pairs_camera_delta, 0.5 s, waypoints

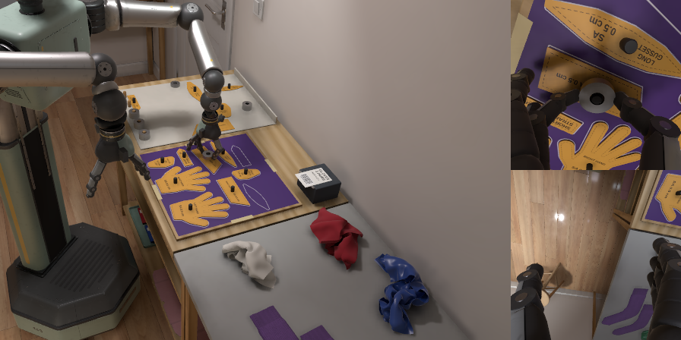R -356 28 1269, -10 77 64, 75 -36 56, 126, tips 0 -75 145, 23 74 147, 0 74 147, -23 74 147. L -181 -66 1881, -11 77 63, 83 42 -37, 37, tips 0 29 145, 23 -78 145, 0 -25 146, -23 -77 145. Base. Camera 1197, 10 -77 -63

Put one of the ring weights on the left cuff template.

R: position x=+0 y=+0 z=+0 | L: position x=-1 y=+4 z=+4 rotation rx=+0.0 ry=+0.1 rz=+0.0 grip=-15 thumb thumb_x=+0 thumb_y=-7 thumb_z=-1 index index_x=+0 index_y=+0 index_z=+0 middle middle_x=+0 middle_y=+10 middle_z=-2 ring ring_x=+0 ring_y=+0 ring_z=+0 | base forward=+0 left=+0 turn_left=+0.0
